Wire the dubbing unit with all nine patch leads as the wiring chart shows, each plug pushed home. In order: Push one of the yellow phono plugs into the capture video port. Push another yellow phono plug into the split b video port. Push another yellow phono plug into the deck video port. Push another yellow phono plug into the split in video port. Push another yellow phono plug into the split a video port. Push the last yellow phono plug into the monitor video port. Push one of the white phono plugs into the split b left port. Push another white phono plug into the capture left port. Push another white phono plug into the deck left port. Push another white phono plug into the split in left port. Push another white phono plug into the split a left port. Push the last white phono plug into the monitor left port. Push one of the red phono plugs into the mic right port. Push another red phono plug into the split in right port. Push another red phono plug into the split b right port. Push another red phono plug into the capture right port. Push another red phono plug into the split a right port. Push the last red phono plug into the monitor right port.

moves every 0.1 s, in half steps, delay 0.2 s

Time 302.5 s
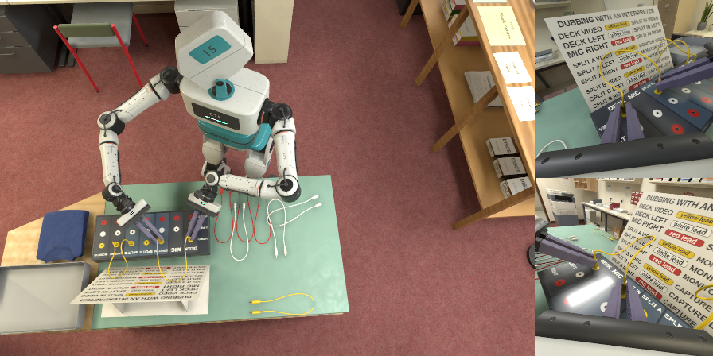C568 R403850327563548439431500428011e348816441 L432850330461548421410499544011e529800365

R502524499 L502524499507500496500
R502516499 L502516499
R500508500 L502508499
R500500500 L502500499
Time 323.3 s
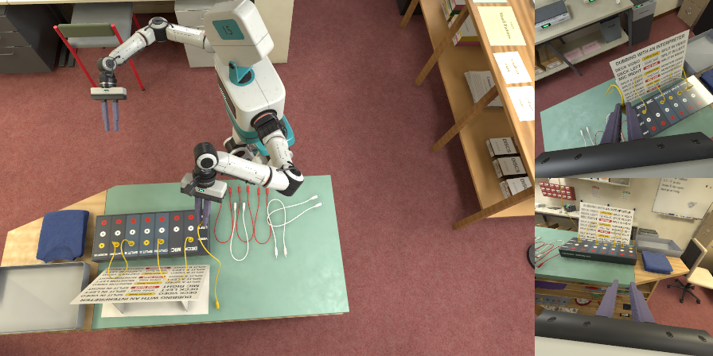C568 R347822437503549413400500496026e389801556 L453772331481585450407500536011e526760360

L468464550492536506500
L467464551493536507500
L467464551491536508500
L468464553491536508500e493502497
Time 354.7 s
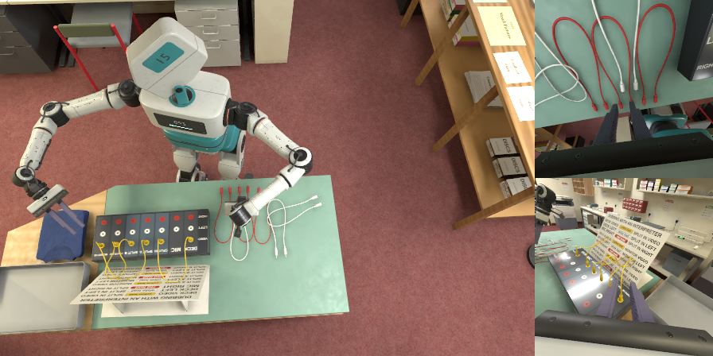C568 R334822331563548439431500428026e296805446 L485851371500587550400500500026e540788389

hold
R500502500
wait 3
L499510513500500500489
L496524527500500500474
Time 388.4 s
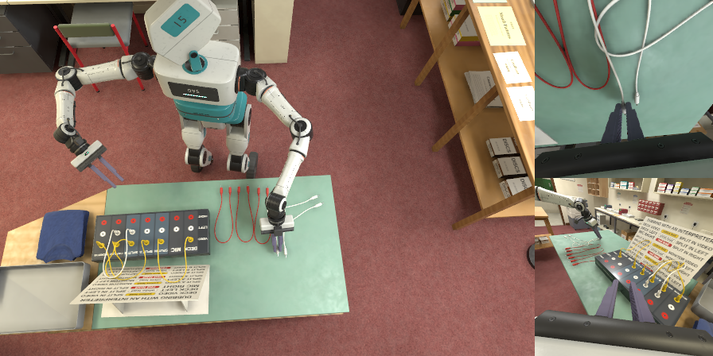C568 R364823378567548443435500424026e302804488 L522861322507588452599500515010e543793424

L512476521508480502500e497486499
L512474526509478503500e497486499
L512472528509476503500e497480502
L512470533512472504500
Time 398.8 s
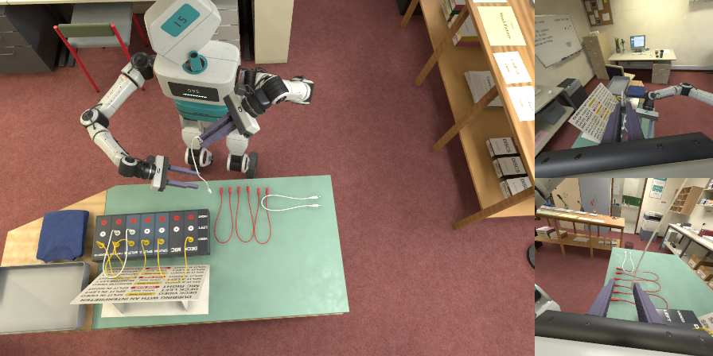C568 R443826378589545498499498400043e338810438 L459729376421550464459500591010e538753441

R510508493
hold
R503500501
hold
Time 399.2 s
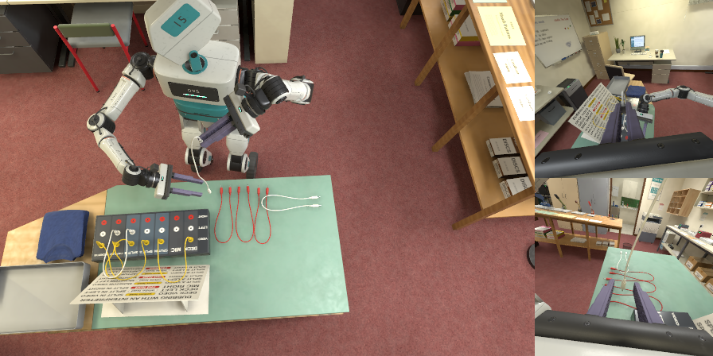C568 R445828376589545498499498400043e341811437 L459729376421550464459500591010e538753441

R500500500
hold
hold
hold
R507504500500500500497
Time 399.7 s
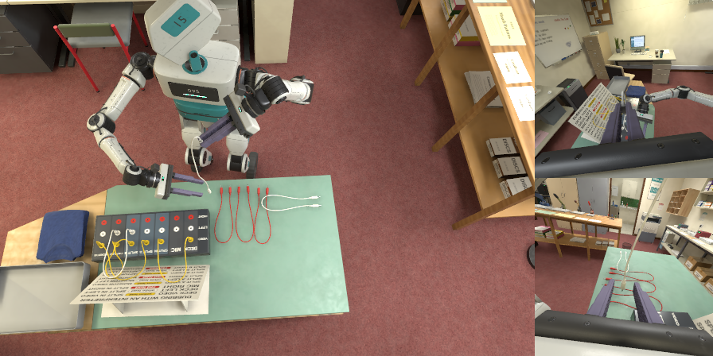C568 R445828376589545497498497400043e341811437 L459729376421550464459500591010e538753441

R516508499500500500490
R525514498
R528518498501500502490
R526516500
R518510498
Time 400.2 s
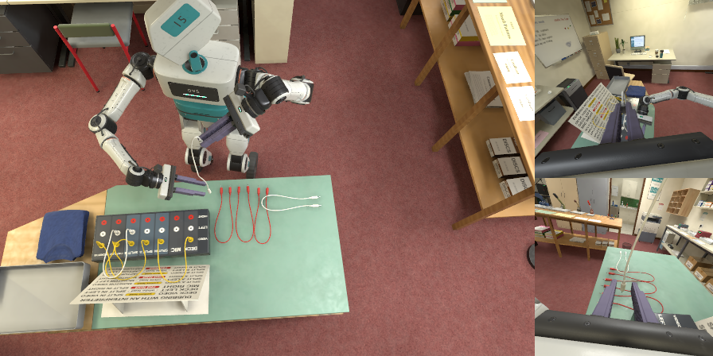C568 R449830375589545498499498400029e344812435 L459729376421550464459500591010e538753441

R509506499
hold
hold
R498500501500500500470
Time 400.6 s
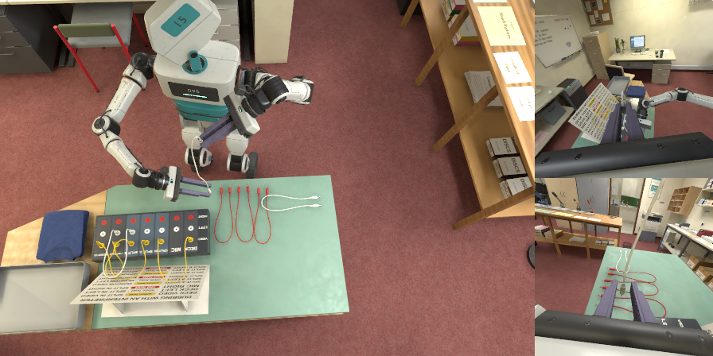C568 R453832375589545498498498400030e346812435 L459729376421550464459500591010e538753441

hold
hold
hold
hold
hold
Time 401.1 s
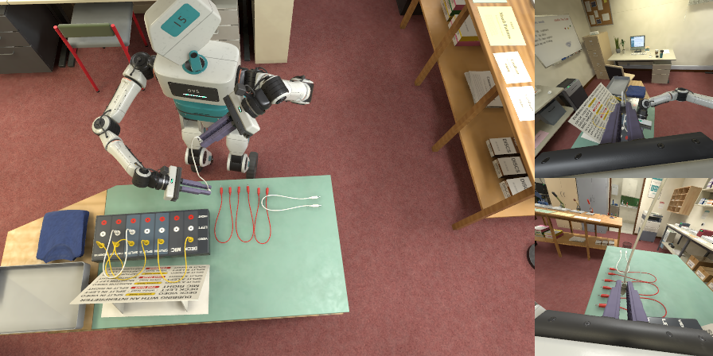C568 R452832375589545498498498400011e346812435 L459729376421550464459500591010e538753441

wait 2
R491494489500504500500 L494512492502498496500
R478488478500506500500 L488528479504496492500
R463482462500512500500 L478548464506494487500
R451476451501516502500 L472564451508492483500
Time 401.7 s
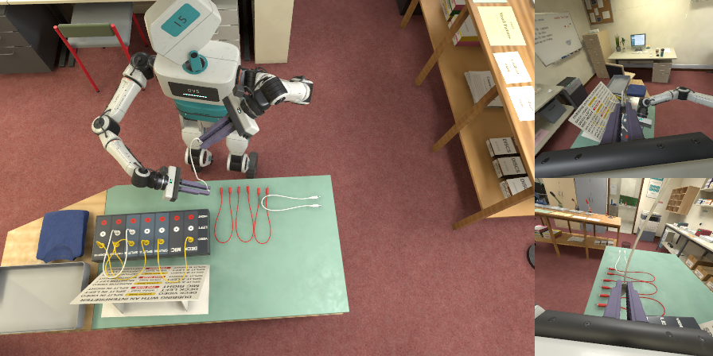C568 R450831373589545496496498400011e345812435 L458732374423552464458500591010e536753440

R442470442501520502500 L468574444509490482500
R439468440500522500500 L466580441510488479500
R437470438500522500500 L466578441510488479500
R437470438501522502500 L467580443511490481500
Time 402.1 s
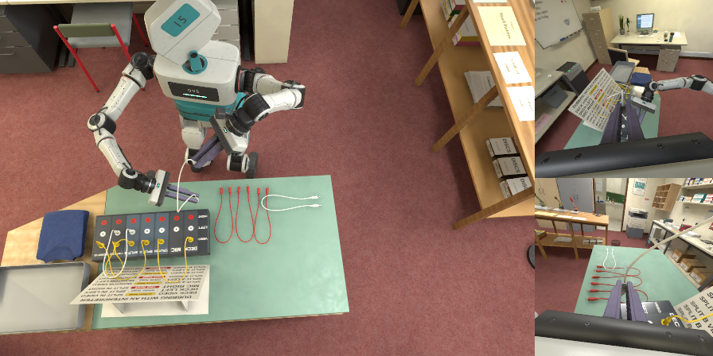C568 R436824359587546481480499402011e342807436 L450750360436567463450500587010e527752434

R444476444501520502500 L472584444509490484500
R449486448499520503500 L477586451504488492500e484516479
R455494453501522502500 L481590457500488500500
R457500457501522502500 L486592464498490504500
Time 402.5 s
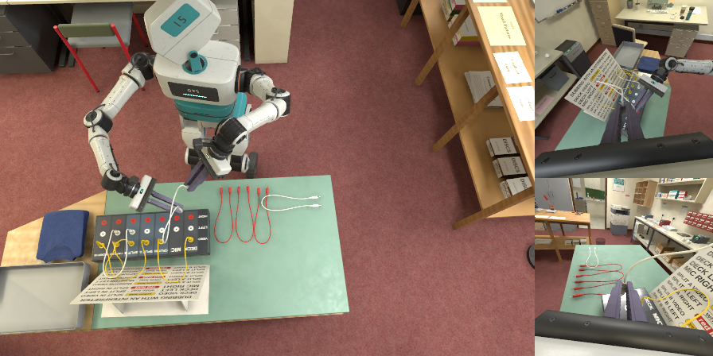C568 R425820348583547470467499406011e341803436 L444767350445575463444500583010e518755428

R458502458500520500500 L488594464496490505500
R458504458500520500500 L488594464496490505500
R458504458501520502500 L487596466496490505500
R459502460501520502500 L487594466494490506500
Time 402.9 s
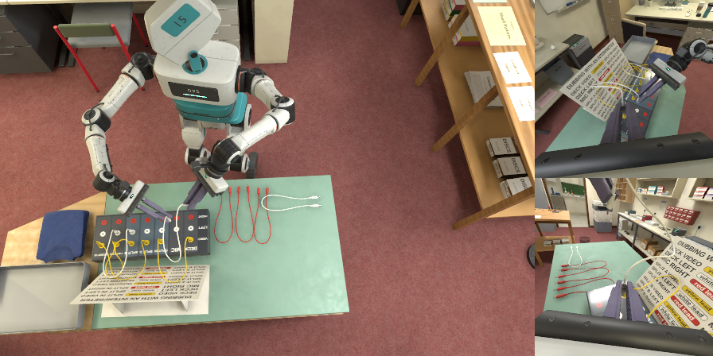C568 R414820338576548456450500413011e339802437 L441790341446572456437500578010e524763424

R459504460500520500500 L487594466494490506500e508530487
R457504461500522500500 L487594466496490505500e498526487
R459506467501520502500e495488503 L485594469494490506500
R465512475501518502500e491492504 L485592477493490507500
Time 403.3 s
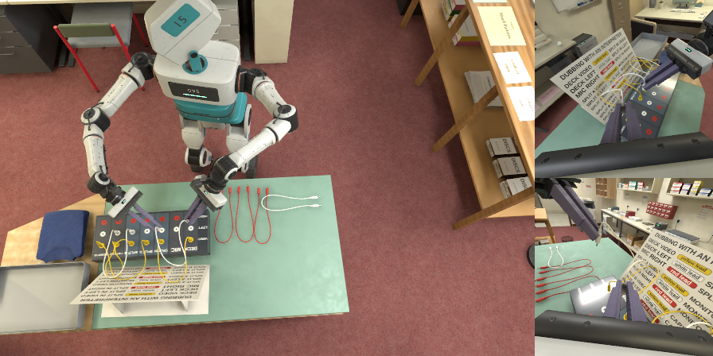C568 R406821330569548447439500421011e339801437 L438809334447569451432500573010e525770421

R477526498500514500500e476504514 L484584498488492511500e501506494
R491542523500508500500 L480574520484496513500e518508505
R499548534500504500500 L482560531487498513500
R506544534 L485546532489500512500
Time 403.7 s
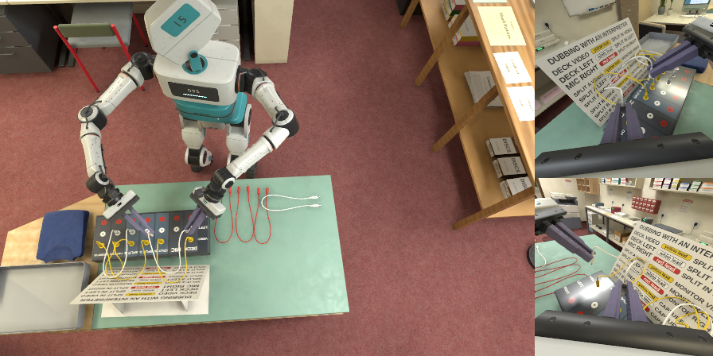C568 R400828330563549439431500428011e334801441 L433830334445559441428501569011e527774420

R508546533 L486542533491502511500e528548496
R506548527 L489546527494500509500
R505552518 L494548513494500506500
R502544511 L497538507495500503500
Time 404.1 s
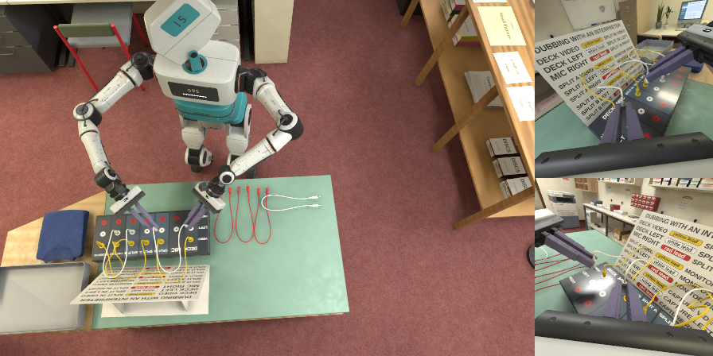C568 R402838337563549439430500428011e328805445 L431840340440551438428500569011e532783420

R501526504 L499522503
R501508502 L500510500
R500502500 L500504500
hold
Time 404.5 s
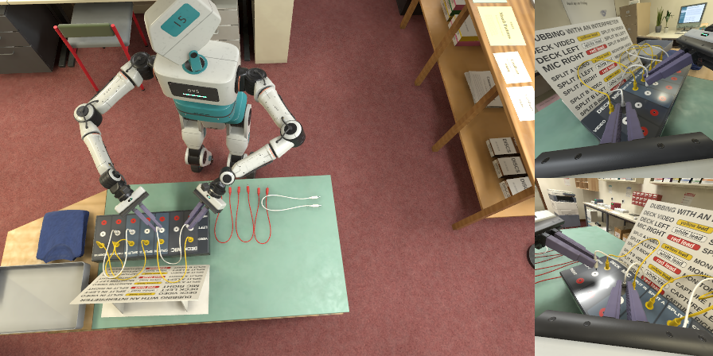C568 R402843338563549440431500428011e327808446 L430845341440549437428500569011e534791419

hold
hold
hold
hold
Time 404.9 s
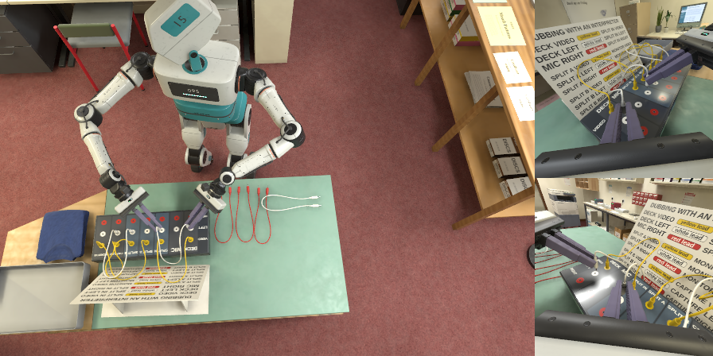C568 R402844338563549440431500428011e327808446 L430845341440549437428500569011e534791419

hold
hold
hold
hold
hold
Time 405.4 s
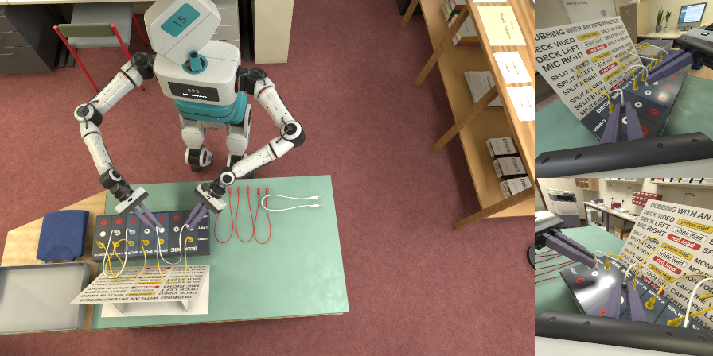C568 R402844338563549440431500428011e327808446 L430845341440549437428500569011e534791419

R501504502 L501504502
R501508504 L504508502
R502514506 L505512504498500501500
R502516506499500498500 L503514505
R501516502 L502516503
R500516500 L501516502
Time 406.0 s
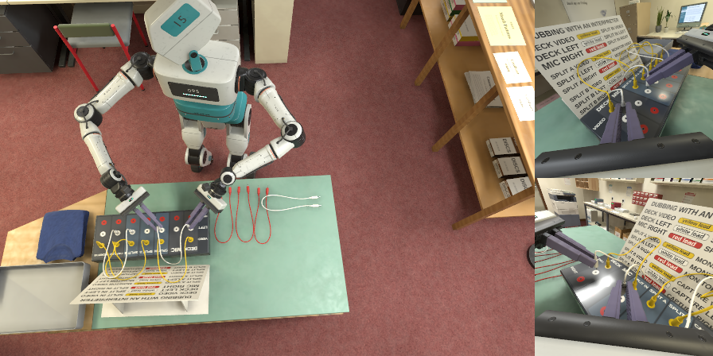C568 R402846339563549440431500428011e327810447 L431847342440549437428500569011e535794419

R500520500 L500520500
R500524500 L500524500
R500532500 L500532500
R500538500 L499536498e495516496
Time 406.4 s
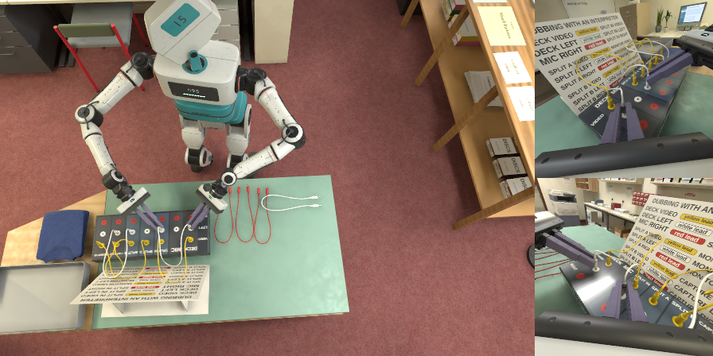C568 R402849339563548439430500428011e327812447 L431850342440548436428501569011e536798419

R502538499 L499538498e492510496
R502538499 L499538498
R502528499 L499524498
R502518499 L500516500
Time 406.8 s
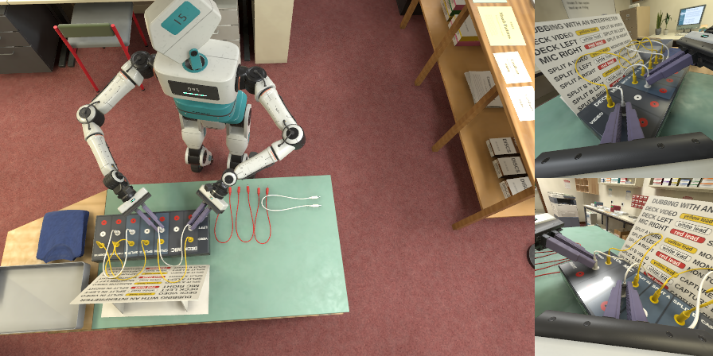C568 R402851339563546438430499428011e327814447 L431852342439546436428501569011e536801419

R500508500 L500508500
R500502500 L500500500
R500500500 L500498500
hold
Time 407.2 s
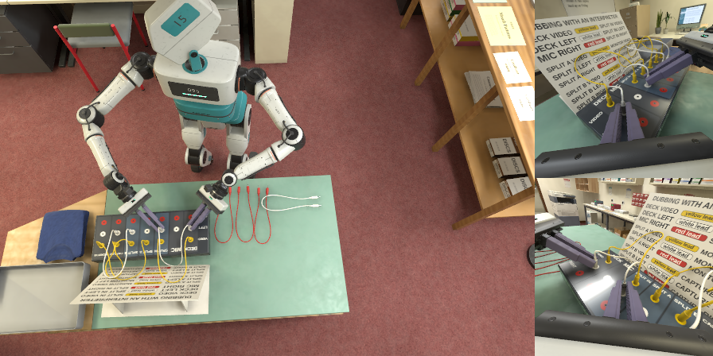C568 R402851339563548439431500428011e327813447 L431852342439548437428500569011e535798419

hold
hold
R501498502500500500515 L500498500500500500515
hold
hold
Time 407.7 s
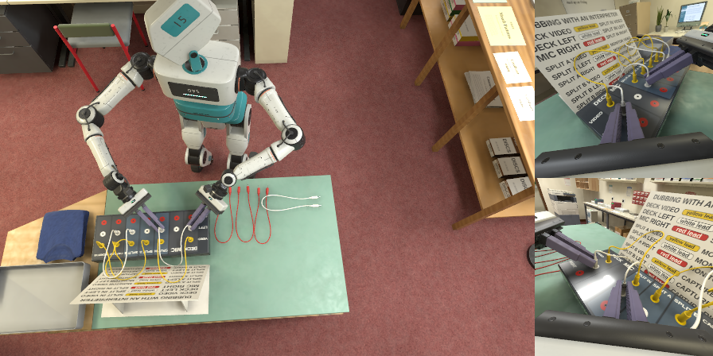C568 R402851339563548439431500428011e327813447 L431852342440549437428500569011e535798419

hold
hold
hold
R497500499 L501502502
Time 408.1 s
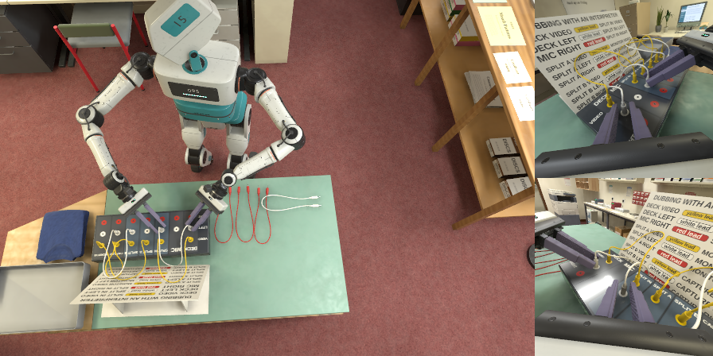C568 R403851339563548439431500428026e327812447 L431852342440549437428500569026e535798419

R492496506 L507496507
R486490514 L515486516
R478474522 L524472525503502498500
R473460528 L528458532506504494500e523432523
R475450524 L523448528511506491500
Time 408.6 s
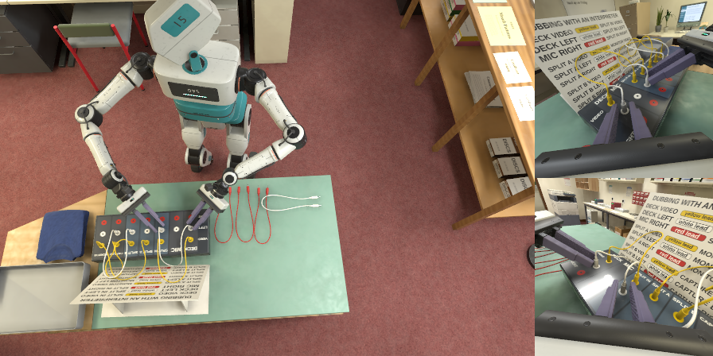C568 R399848342563548439430500428026e324811450 L434849345440550438428500570026e539795421

R482446517 L516446521513506487500
R486442512 L516444513513506487503e488416522
R489440512 L520444513515508483500e501456519
R492438510 L523444516517510482500e503480512
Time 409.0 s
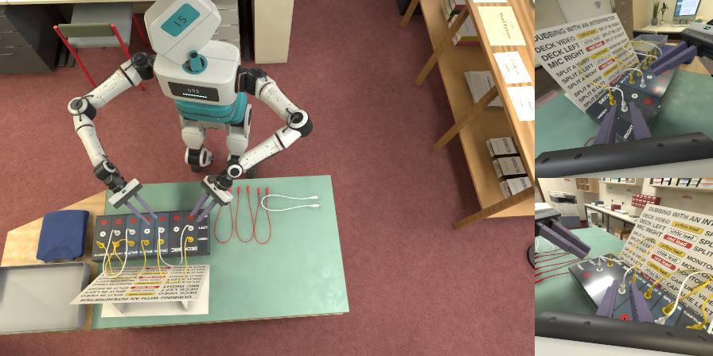C568 R395837345563548439430500428026e319805454 L438838350441558443431500572026e539775427

R493444507 L537456519518512481500
R493458504 L563476518521514477500
R497474502 L584496519521514474500
L598514517521514474500
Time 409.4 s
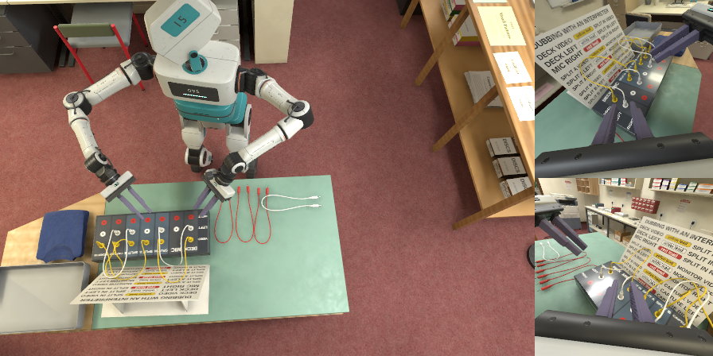C568 R393825348563548439431500428026e318800456 L446827353447572456437501577029e541772430

R500498500 L606522516519514475500
L609524516518514473500
L611522515517512472500e507498507
L611522515516512470500e501490504
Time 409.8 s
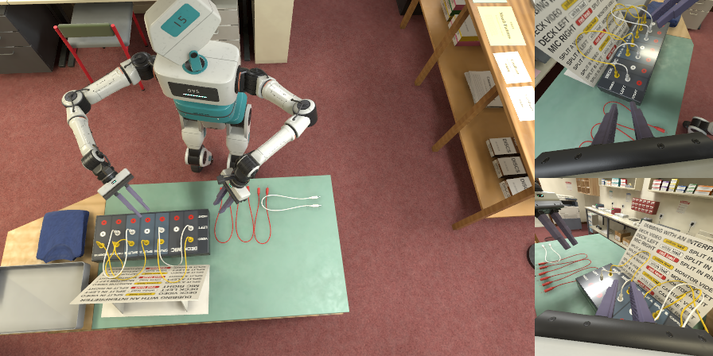C568 R393822348563548439431500428026e318800456 L468830357458587473446500584029e546774432

L611522515515512468500
L613522514515512468500
L613524514515512468500
L614526516515512468500
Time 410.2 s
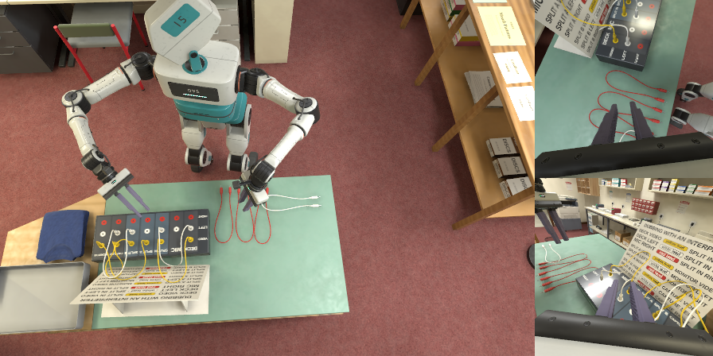C568 R393822348563548439431500428026e318800456 L492834361476596488455500589029e547774433

L614526516514512467500
L612524517512512468500e501498502
L612524517511512466500e503498505
L612524517510514467500e509510503
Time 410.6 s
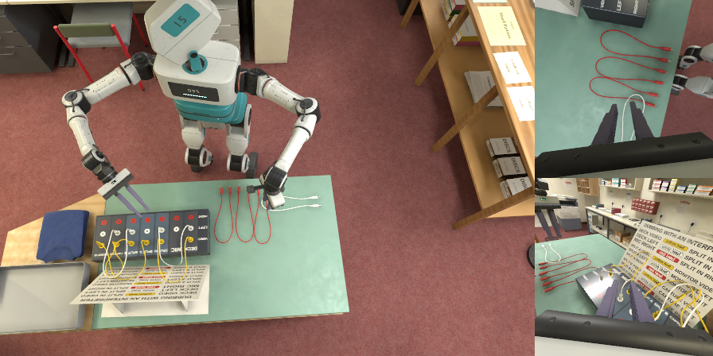C568 R393822348563548439431500428026e318800456 L520839365501600501465500594029e548774434

L612524517510514467500e515520504
L611522515510512467500
L607520513507512467500
L600522513505512468500e518520509
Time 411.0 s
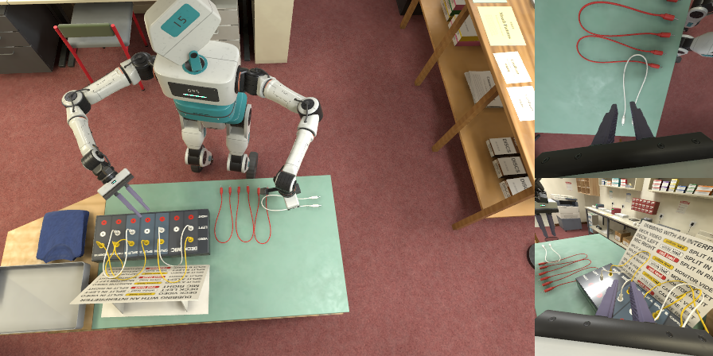C568 R393822348563548439431500428026e318800456 L545844368525597507475500597029e550777435

L582524511506512472500e516524506
L556528508504508478500
L531524503503506483500
L512518499501504490500
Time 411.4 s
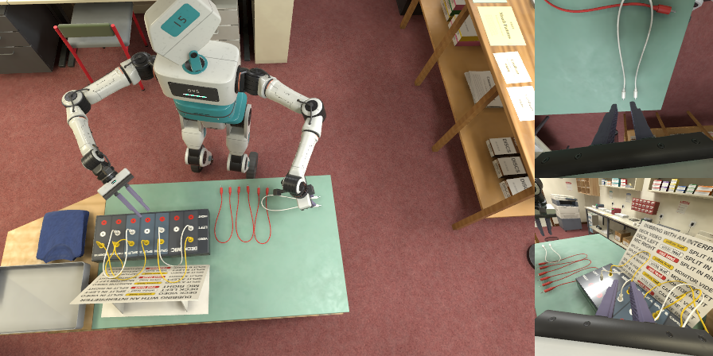C568 R393822348563548439431500428026e318800456 L562849371543590508483500598029e554781437

L502512499499502496500
hold
hold
hold
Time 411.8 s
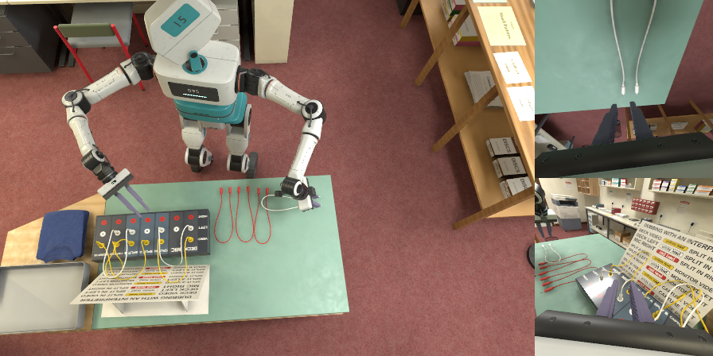C568 R393822348563548439431500428026e318800456 L564853371549587507485500599029e554782437

L498512501
L498530501e502518496
L498550501e506536494
L498562501
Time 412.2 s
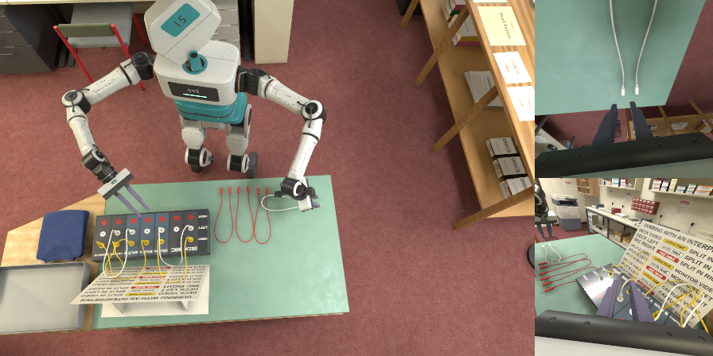C568 R393822348563548439431500428026e318800456 L564856371549587507485500599029e554784436

L499558503
L499544503
L500526500
L500514500
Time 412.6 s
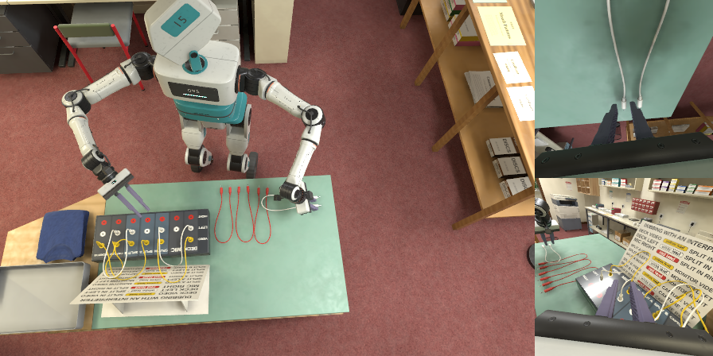C568 R393822348563548439431500428026e318800456 L564868371549587507485500599029e554790435

hold
hold
L500500500502500499471
hold
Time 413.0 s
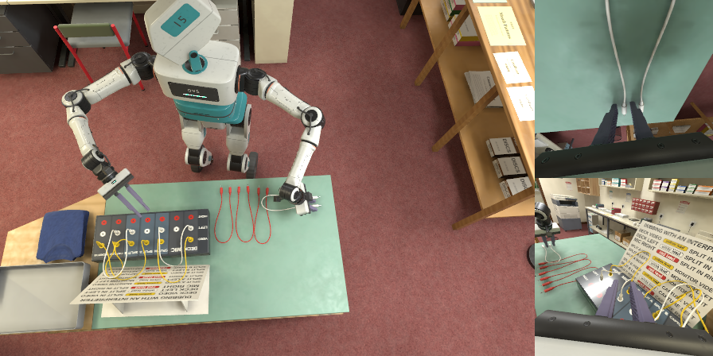C568 R393822348563548439431500428026e318800456 L564869371549587507485500599029e554791435

hold
hold
hold
hold
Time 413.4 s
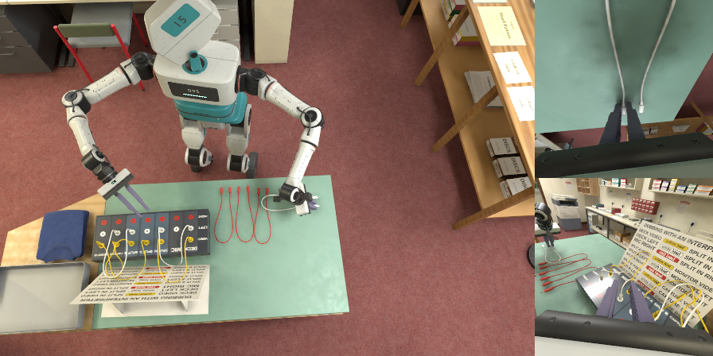C568 R393822348563548439431500428026e318800456 L564869371550587508485500599011e554790434

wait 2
L500490500
L500478500
L497466499498500501500
L493456500499500503500
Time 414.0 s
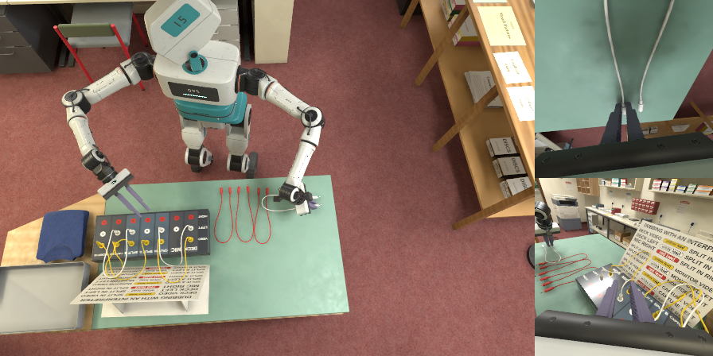C568 R393822348563548439431500428026e318800456 L564867371550587508485500599010e554790435

L483444499500500507500
L476438499499498510500
L471436500498498511500
L467436498499496513500
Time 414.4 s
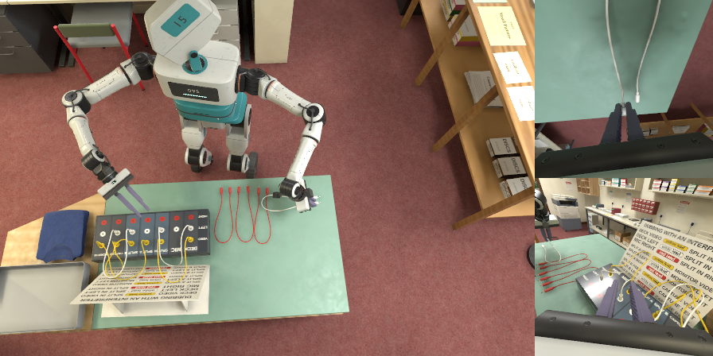C568 R393822348563548439431500428026e318800456 L560855371545589507485500599010e555786437

L464432500499496513500
L458428502498498516500
L452424503498498518500
L447422504496496519500e489468502
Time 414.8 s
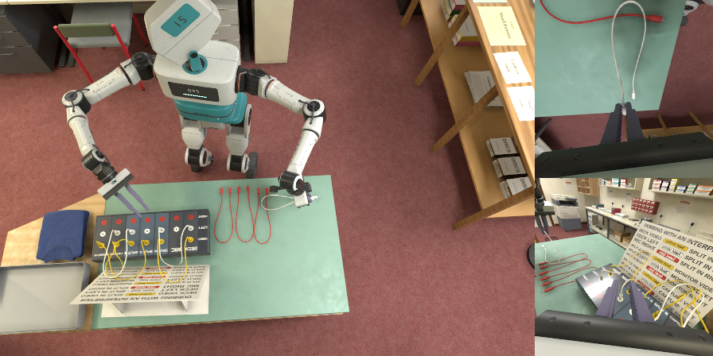C568 R393822348563548439431500428026e318800456 L552840371535593506483500599010e554781438

L440420504496494522500
L434418505495494525500
L430418506496496527500e483460504
L428418507496496527500e481456508
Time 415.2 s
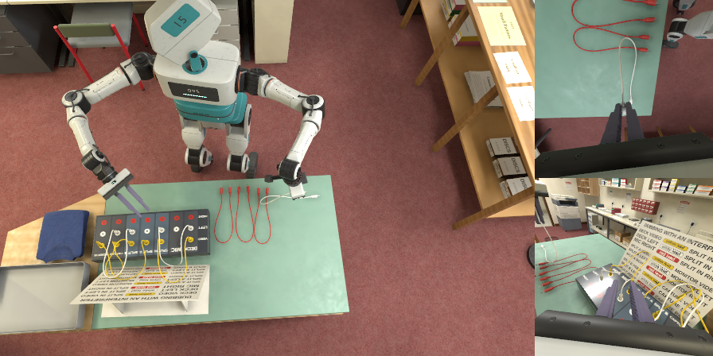C568 R393822348563548439431500428026e318800456 L537820373516599503479500598010e552775438

L426418508493496526500e483460507
L427420510493496526500e484462508
L427420510494494528500e483466507
L426420511494494528500
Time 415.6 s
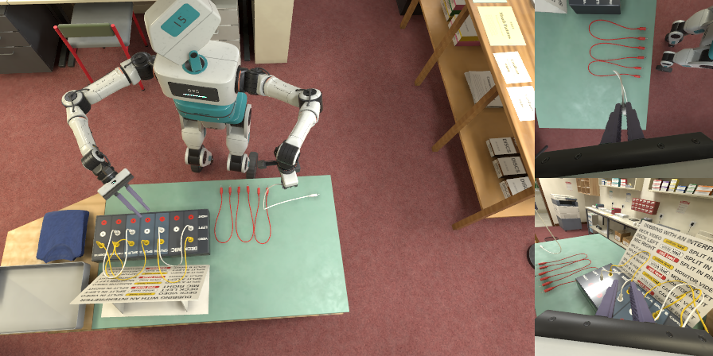C568 R393822348563548439431500428026e318799456 L523803374498600499476500597010e548765440

L426418511492496527500
R501500502500498500503 L426416511492496527500
R509500511500496500500 L425416509493494529500
R520498520501492502506 L426414508491494530500
